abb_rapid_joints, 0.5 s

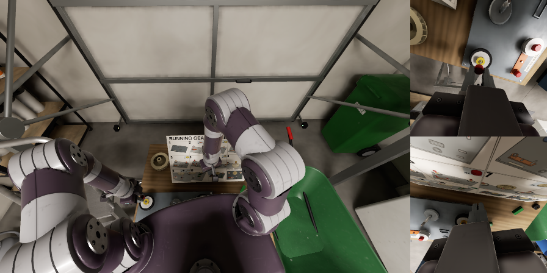R joints -15 16 54 106 0 4 8, 313 -121 135, 0 0 -100, 13 -99 0, 2. L joints 17 -3 78 98 32 10 -144, 273 232 131, 0 -10 -100, -100 10 -1, 20. Torso joints 889. Base. Camera 13 -17 895, 56 -15 -82, -25 -97 0
T_ROB_R: MoveAbsJ [-14.8,16.0,54.1,105.6,-0.1,4.1,7.7], vmax, fine, tool0;
T_ROB_R: g_MoveTo 1.9;
T_ROB_L: MoveAbsJ [16.9,-3.1,78.0,98.2,31.8,10.1,-144.1], vmax, fine, tool0;
T_ROB_L: g_MoveTo 20.0;
Set_torso [889.0];
Set_base [0.0,0.0,0.0];

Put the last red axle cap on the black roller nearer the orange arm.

T_ROB_R: MoveAbsJ [-14.9,15.9,54.1,105.7,0.2,4.0,7.4], vmax, fine, tool0;
T_ROB_R: g_MoveTo 5.9;
T_ROB_L: MoveAbsJ [16.9,-3.0,77.9,98.3,31.7,10.0,-143.9], vmax, fine, tool0;
T_ROB_L: g_MoveTo 0.0;
Set_base [-0.1,0.0,0.9];
